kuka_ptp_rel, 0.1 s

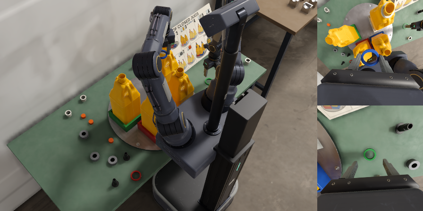R joints 32 40 -13 122 -46 9 13, 292 -395 83, 0 0 -100, -17 -99 0, 76. L joints -39 20 12 91 -17 86 26, 335 -10 486, 0 1 -100, -48 -87 -1, 54. Torso joints 573. Base. Camera -463 775 1620, 42 -40 -81, -69 -72 0

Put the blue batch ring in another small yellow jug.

L: PTP_REL {A1 -2.44, A2 1.05, A3 0.94, A4 -0.05, A5 0.40, A6 -0.25, A7 3.40}
L: GRIP(44.7)
